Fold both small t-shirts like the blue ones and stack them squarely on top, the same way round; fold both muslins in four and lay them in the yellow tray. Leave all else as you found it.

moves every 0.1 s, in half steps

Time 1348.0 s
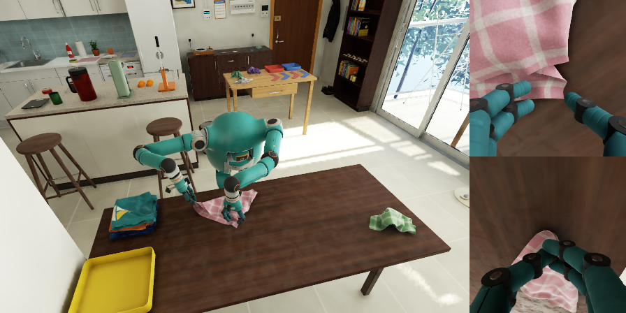C536 R437716466537593491480517596000t500497644i512502646m488507646e363679522 L487728443499600501587501451039t500530645i512472647m488475647e537681499

L494500503498498499500t500501500i500498500
L494500503498498499500
L494500503499498497500i500501500
L494500503499498497500
L496500503t500499500
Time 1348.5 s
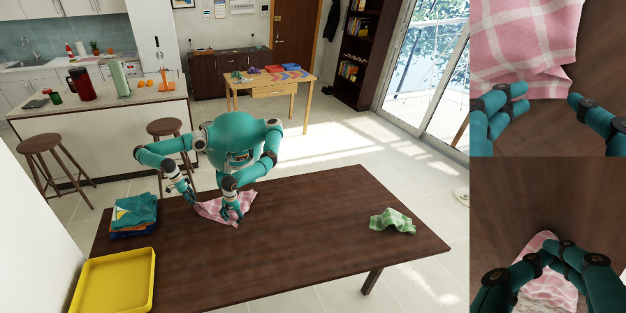C536 R437716466537593491480517596000t500497644i512502646m488507646e363679522 L486728444501600500588499453043t500531645i512470647m488472647e535681499

hold
hold
hold
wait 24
L498506499
L498514499
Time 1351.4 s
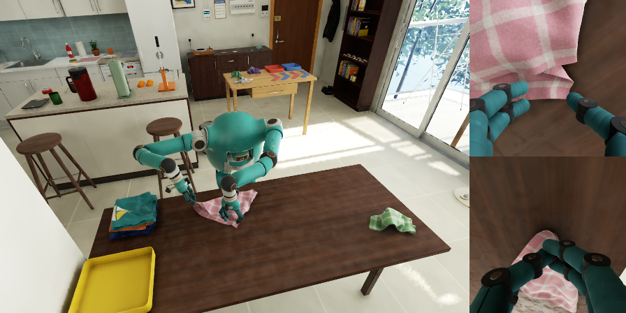C536 R437716466537593491480517596000t500497644i512502646m488507646e363679522 L485729444501600500588499453042t500530645i512470647m488472647e535681499

L498518499
L499516497
L501512498
L500508500
L500506500
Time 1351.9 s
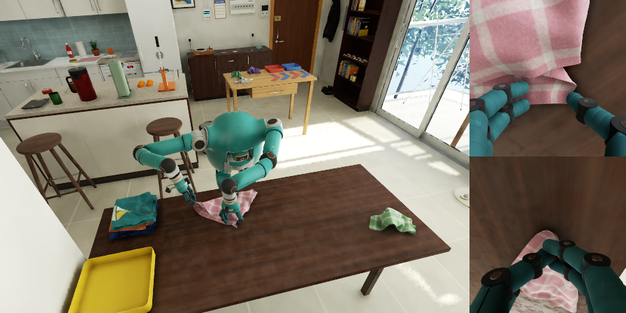C536 R437716466537593491480517596000t500497644i512502646m488507646e363679522 L485732444501600500588499453042t500530645i512470647m488472647e535683499

L500508500
Lm500499500
hold
hold
Lm500498500
hold
L500506500
hold
Lm500498501
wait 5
Lm500497501
hold
hold
hold
Li500501500
hold
hold
Li500500501
Lm500497502
hold
Lm500497501
hold
Lm500496501
hold
hold
hold
Li500500499
hold
hold
Lm500496500
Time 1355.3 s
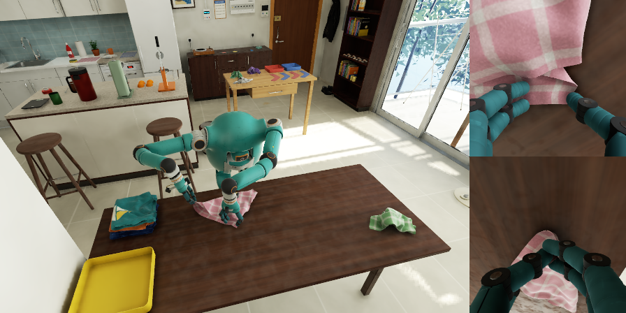C536 R437716466537593491480517596000t500497644i512502646m488507646e363679522 L485732444500600500588500453042t500530645i512471646m488471646e535683499

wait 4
Li500500501m500497501
hold
Lm500497502
hold
hold
hold
L500506500502500501500
L502506501503500504500m500498501
Li500499500
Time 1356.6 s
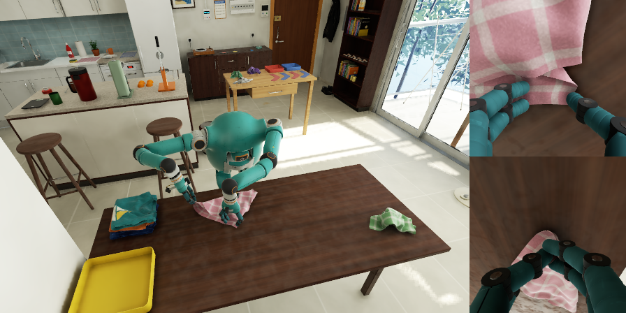C536 R437716466537593491480517596000t500497644i512502646m488507646e363679522 L485732444498600500588502453042t500530645i512471647m488471647e536683499

L500506500
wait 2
Lm500498500
hold
Lt500499500i500502500m500501500
Lt500495500i500506500m500505500
L503506499
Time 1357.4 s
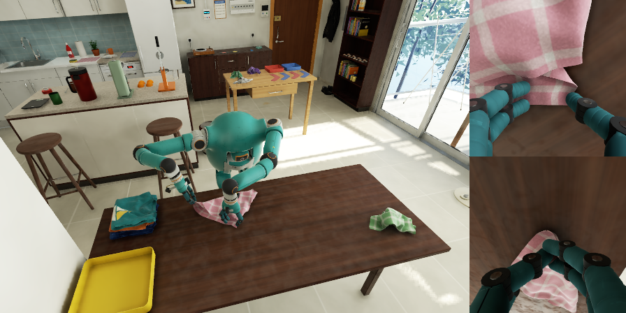C536 R437716466537593491480517596000t500497644i512502646m488507646e363679522 L485733444498600501588502453038t500528645i512473647m488473647e536683499

L504506497t500495500i500506500m500505500
L505506498t500495500i500506500m500505500
L504506497t500495500i500506500m500505500
L504506497t500495500i500505500m500505500
L503506499t500495500i500505500m500505500
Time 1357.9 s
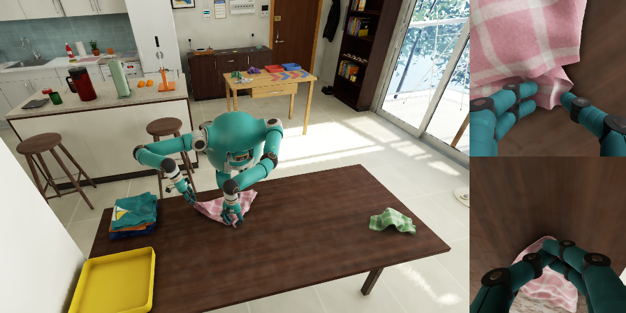C536 R437716466537593491480517596000t500497644i512502646m488507646e363679522 L486733444498600501588502453025t500522645i512481647m488479646e536683499

L505506498t500495500i500505500m500505500
Lt500495500i500505500m500505500
L504506497t500495500i500505500m500505500
Lt500495500i500505500m500505500
L503506499t500495500i500505500m500505500
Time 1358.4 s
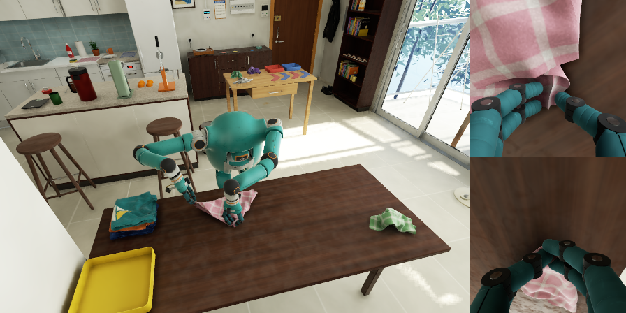C536 R437716466537593491480517596000t500497644i512502646m488507646e363679522 L487733443499600501588502453012t500516646i512487647m488486646e536683499

L503506499t500495500i500505500m500505500
L505506498t500495500i500505500m500505500
Lt500495500i500505500m500505500
L504506497t500495500i500506500m500505500
Lt500494500i500506500m500505500
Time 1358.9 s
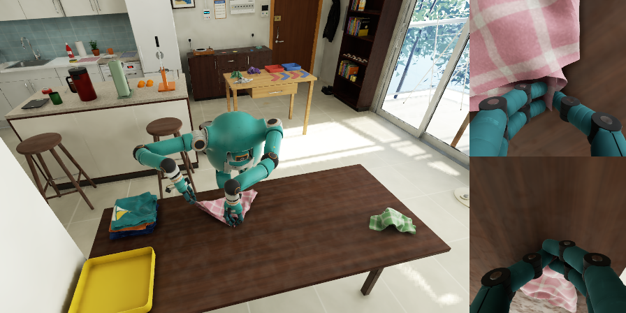C536 R437716467537593491480517596000t500497644i512502646m488507646e363679522 L488732443498600501588502453003t500511646i512492648m488491647e537683499

Lt500494499i500507499m500506499
L503508499t500499499i500502499m500507499
Lm500507499
Lt500499499m500507499
Lt500493498i500506498m500504498
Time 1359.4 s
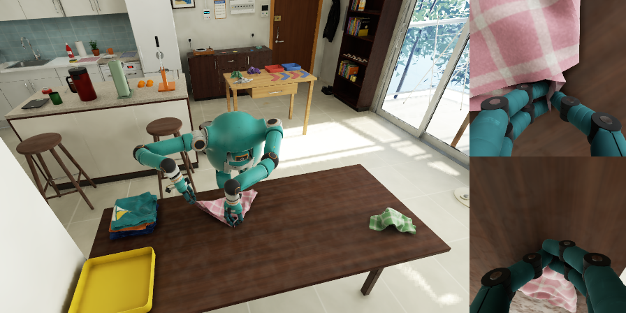C536 R437716467537593491480517596000t500497644i512502646m488507646e363679522 L488732443498600501588502452000t500511646i512493647m488495648e537683499

Lt500489496i500508497m500506497
Lt500486494i500511496m500508495
hold
Lt500487494
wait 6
L503494499
L503482499
L503472499
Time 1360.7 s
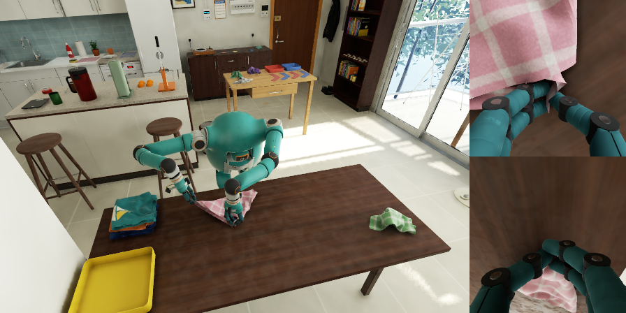C536 R437716466537593491480517596000t500497644i512502646m488507646e363679522 L488731443498600501588502453000t500509646i512494647m488495647e537682499

L503470499
L503470499
R501498498 L504468500
R513484493497500501500 L519460506496502500500
R526468487495500502500 L534448512490506501500
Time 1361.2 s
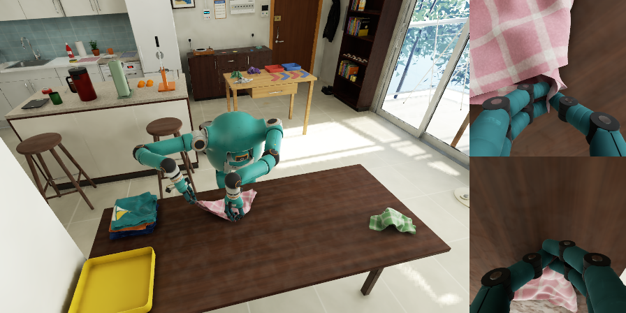C536 R438715466537593490480518596000t500497644i512502646m488507646e364677521 L490722443499600499588501452000t500509646i512494647m488495647e540678498

R533458486493500501500e513450484 L542444514489506503500
R531456485493500501500e516466479 L541442516489506503500e574468498
R528460486495500502500e517496468 L540444518490506501500e571458503
R528460486495500502500 L541444516492506502500e565454506
R533460486494500499500 L540444515492506502500e559454509
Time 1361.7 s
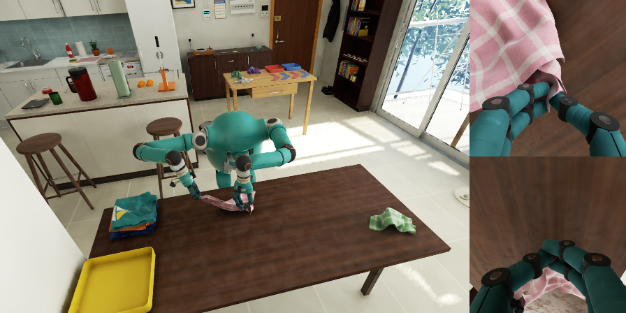C536 R446704462535592485480523595000t500497644i512502646m488507646e368672514 L501706447496599489585498447000t500509646i512494647m488495646e560670498

R534460484493502501500 L541442516490506501500
R539456487493504501500 L545444518488508500500e559468514
R546450487491504500500 L550446521485510499500
R550450489488504500500 L552452522485510499500e564464524
R548452488488506500500 L552454522486510497500e561468527
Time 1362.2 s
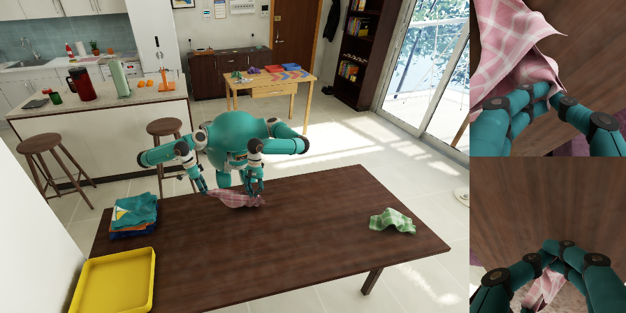C536 R457692458535591477483531594000t500497644i512502646m488507646e378675501 L514692452495597477581490442000t500509646i512494647m488495646e576661503

R548448488488506500500 L552448522484510496500e557470529
R548450488489506499500 L554452523484510496500
R549448486489506499500 L554448523484508496500
R548450488488506500500 L552450522484508496500
R548450488488504500500e545460472 L552450522486510497500e525490516
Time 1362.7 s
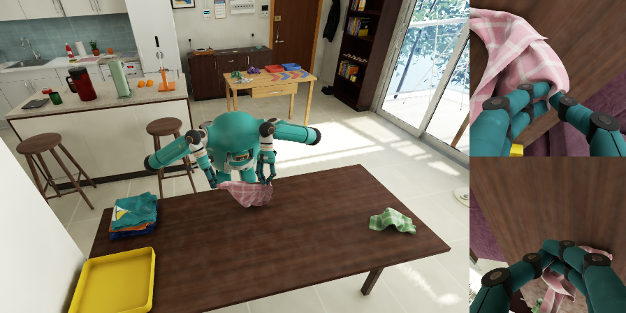C536 R470678455534588465488540591000t500497644i512502646m488507646e392672488 L528678457496592462575478437000t500509646i512494647m488495646e591654511

R548448488487506499500e541454479 L552448522484510496500e548482538
R544444490486508497500e539460483 L549446518481508494500
R542438494482506495500e536458488 L547438514477508492500
R538436493481508494500e527452497 L544438511475508491500
R538436493481508494500 L544436511474506490500
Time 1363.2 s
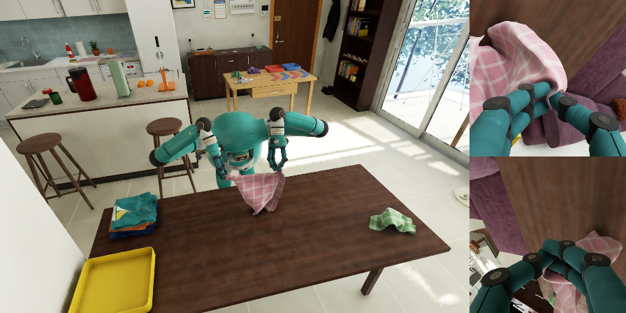C536 R481662452533581451495553585000t500497644i512502646m488508646e402659484 L541662461497584445568461437000t500509646i512495647m488495646e602649521

R538436493481508494500 L546436512474506490500
R535440494481508494500 L542442511475506491500
R523462496 L526464507485504494500
R507488499496502500500 L508488502
hold
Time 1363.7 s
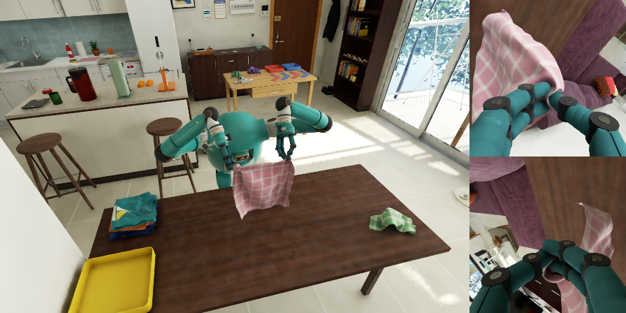C536 R489650451533573440501563578000t500497644i512502646m488508646e410653483 L549650463500573432562447442000t500508646i512495647m488495646e608647528

hold
hold
hold
hold
hold
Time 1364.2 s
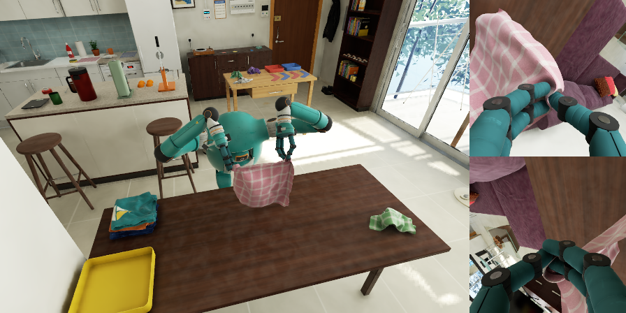C536 R488650451533573440501563577000t500497644i512502646m488508646e410653483 L549650463500574432562447442000t500508646i512495647m488495646e608647528

hold
hold
hold
hold
hold
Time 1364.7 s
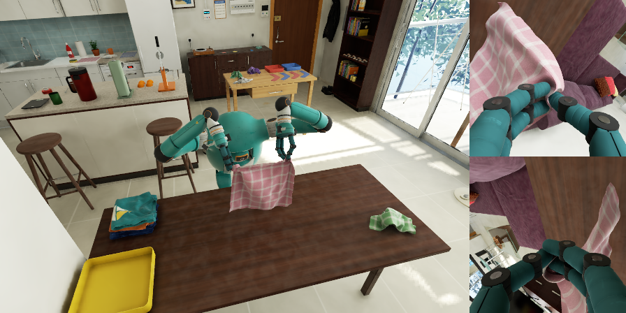C536 R488650450533573440501563577000t500497644i512502646m488508646e410653483 L549650463500574432562447442000t500508646i512495647m488495646e608647528

hold
hold
hold
hold
hold
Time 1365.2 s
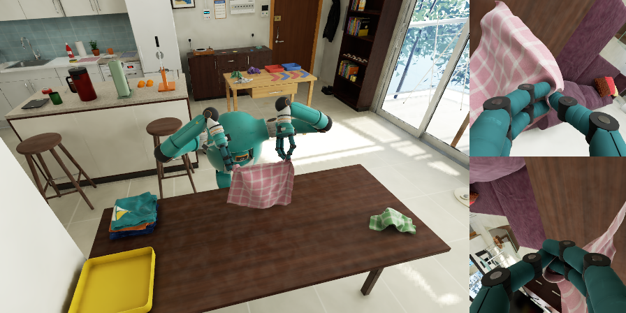C536 R488650450533573440501563577000t500497644i512502646m488508646e410653483 L549650463500574432562447442000t500508646i512495647m488495646e608647528

hold
hold
hold
hold
hold
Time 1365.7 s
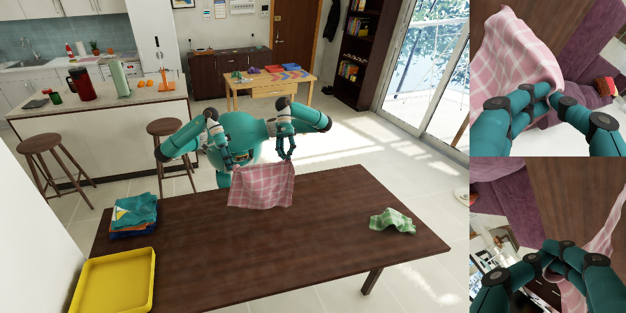C536 R488650450533573440501563577000t500497644i512502646m488508646e410653483 L549650463500574432562447442000t500508646i512495647m488495646e608647528

hold
hold
hold
hold
hold
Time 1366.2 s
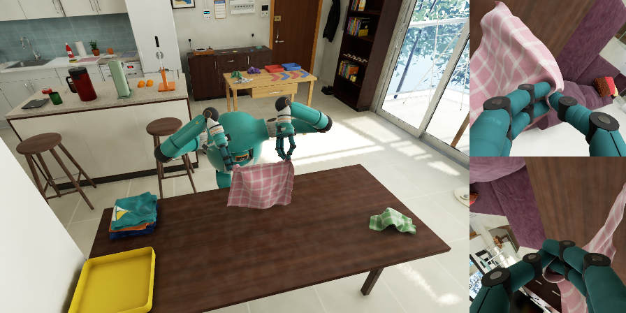C536 R488650451533573440501563577000t500497644i512502646m488508646e410653483 L549650463500574432562447442000t500508646i512495647m488495646e608647528

hold
hold
hold
hold
hold
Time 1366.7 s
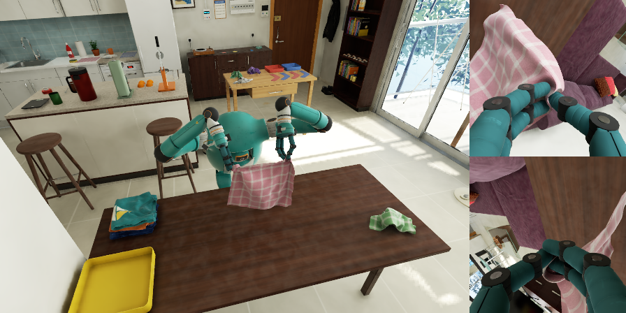C536 R488650451533573440501563577000t500497644i512502646m488508646e410653483 L549650463500574432562447442000t500508646i512495647m488495646e608647528

hold
hold
hold
hold
hold
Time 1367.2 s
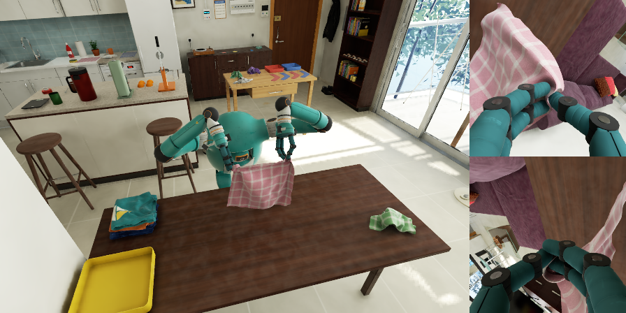C536 R488650451533573440501563577000t500497644i512502646m488508646e410653483 L549650463500574432562447442000t500508646i512495647m488495646e608647528

hold
hold
hold
hold
hold
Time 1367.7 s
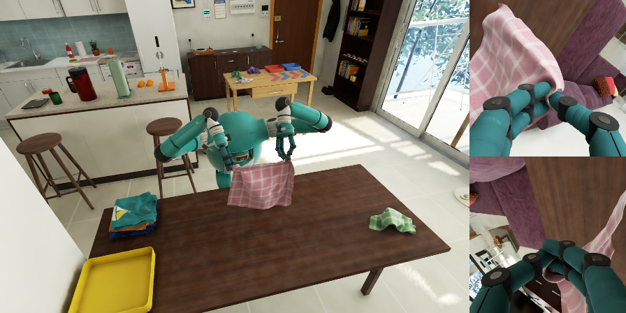C536 R488650450533573440501563577000t500497644i512502646m488508646e410653483 L549650463500574432562447442000t500508646i512495647m488495646e608647528

hold
hold
hold
hold
hold
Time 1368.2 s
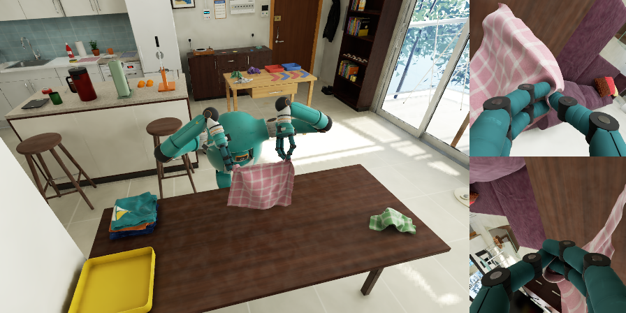C536 R488650450533573440501563577000t500497644i512502646m488508646e410653483 L549650463500574432562447442000t500508646i512495647m488495646e608647528

hold
R500500500499498502500
R498500499495488509500 L503500499
R496500498491480516500
R496500500489476519500 L504500502
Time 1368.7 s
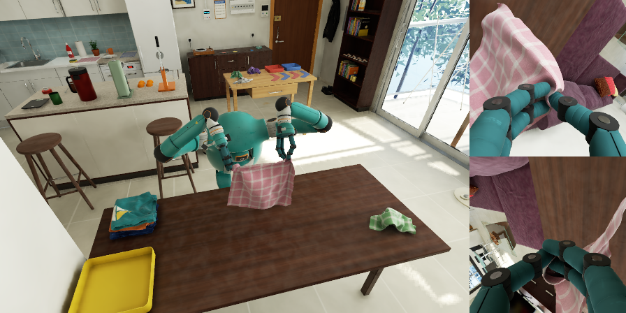C536 R488650450534573440492566575000t500497644i512502646m488508646e409653483 L549650463500574432562447442000t500508646i512495647m488495646e608647528

R497500501488476521500 L504500502
R498500499488476521500
R496498498489476519500 L503500499
R496498500489476519500 L504500500
R496500500488474521500
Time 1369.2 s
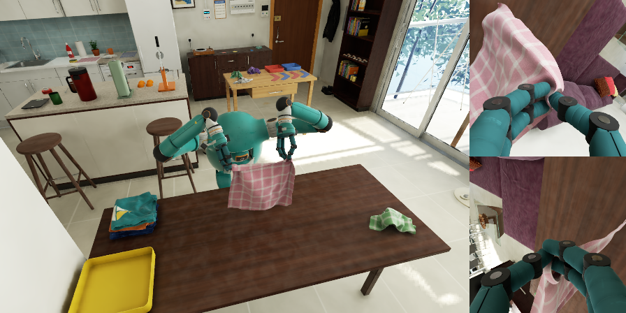C536 R487650450534573440463569563000t500497644i512502646m488507646e408653483 L550650463500574432563447442000t500508646i512495647m488495646e609647529

R498500499488474521500 L504498502
R496500498489476519500
R496500500489476519500 L504500502
R496500500489476519500
R498500499488476521500 L504500500
